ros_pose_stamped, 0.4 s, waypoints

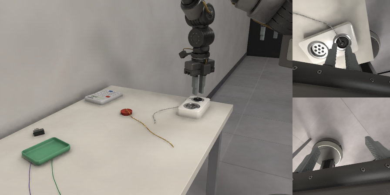R 564 -386 189, 0 0 -100, 0 -100 0, 110. L 339 347 68, 0 0 -100, -5 -100 0, 20. Base. Camera -415 1050 421, 80 -49 -35, -53 -85 -1
right_pose: {position: {x: 0.5643, y: -0.3859, z: 0.1890}, orientation: {x: 1.000, y: 0.000, z: 0.000, w: 0.000}}
right_gripper: {position: 0.1100}
left_pose: {position: {x: 0.3385, y: 0.3472, z: 0.0685}, orientation: {x: 1.000, y: -0.024, z: 0.002, w: 0.001}}
left_gripper: {position: 0.0205}
base: {forward: 0.0000, left: 0.0000, turn_left: 0.000}

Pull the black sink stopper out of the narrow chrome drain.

right_pose: {position: {x: 0.5644, y: -0.3858, z: 0.1890}, orientation: {x: 1.000, y: 0.000, z: 0.000, w: 0.000}}
left_pose: {position: {x: 0.3419, y: 0.3443, z: 0.0471}, orientation: {x: 1.000, y: -0.024, z: 0.002, w: 0.001}}
base: {forward: -0.0001, left: 0.0000, turn_left: 0.001}
